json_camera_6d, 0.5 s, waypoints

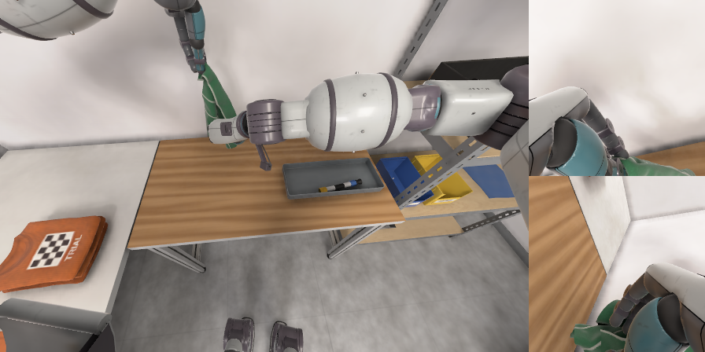R -107 -137 614, 2 -20 98, -100 -1 1, 32, tips 21 32 153, 30 84 154, 6 84 154. L -161 -282 462, -1 57 82, 40 75 -52, 0, tips 19 -49 154, 30 -65 155, 6 -57 153. Camera 1432, 0 -57 -82
{"right": {"position": [-0.107, -0.137, 0.614], "rotation": [-0.010, 0.980, 0.200, -1.000, -0.013, 0.014], "gripper": 0.032, "thumb": [0.021, 0.032, 0.153], "index": [0.030, 0.084, 0.154], "middle": [0.006, 0.084, 0.154]}, "left": {"position": [-0.161, -0.282, 0.462], "rotation": [0.915, -0.328, 0.234, 0.403, 0.753, -0.520], "gripper": 0.000, "thumb": [0.019, -0.049, 0.154], "index": [0.030, -0.065, 0.155], "middle": [0.006, -0.057, 0.153]}}

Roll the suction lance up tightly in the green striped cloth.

{"right": {"position": [-0.106, -0.164, 0.633], "rotation": [-0.011, 0.980, 0.197, -1.000, -0.014, 0.011], "gripper": 0.032, "thumb": [0.022, 0.031, 0.153], "index": [0.030, 0.084, 0.154], "middle": [0.006, 0.084, 0.154]}, "left": {"position": [-0.161, -0.282, 0.462], "rotation": [0.915, -0.328, 0.234, 0.403, 0.753, -0.520], "gripper": 0.000, "thumb": [0.024, -0.066, 0.147], "index": [0.029, -0.052, 0.150], "middle": [0.006, -0.055, 0.151]}}
